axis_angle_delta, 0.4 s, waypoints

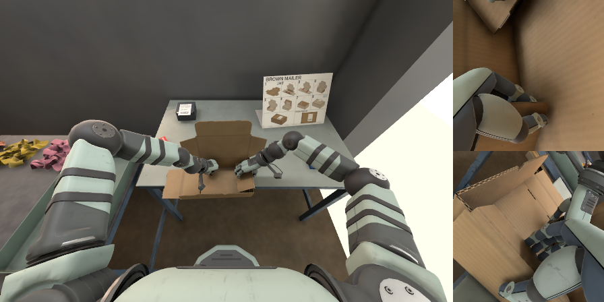R 468 -92 839, 1 2 -100, -5 100 2, 55, tips 13 9 105, 17 76 105, 3 78 105, -10 73 102. L 508 84 798, 16 23 -96, -55 83 10, 0, tips 14 -31 104, 17 -42 104, 3 -38 104, -10 -35 101. Base. Head 0 52. Camera 127 2 1464, 61 0 -79, 0 -100 0

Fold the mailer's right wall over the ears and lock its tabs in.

right position: -0.6 -0.3 0.3; rotation: 0.82 0.28 0.51 5.5; gripper: 5.9; thumb: 0.0 -0.6 -0.1; index: 0.0 -0.1 0.0; middle: 0.0 -0.3 0.1; ring: 0.0 0.3 0.0
left position: 0.1 -0.1 -0.7; rotation: 0.49 0.78 0.38 1.0; thumb: 0.3 -2.8 -1.4; index: -0.1 1.5 -0.8; middle: 0.1 0.8 -0.6; ring: 0.1 0.3 -0.2
base: 0.0 0.0 0.0
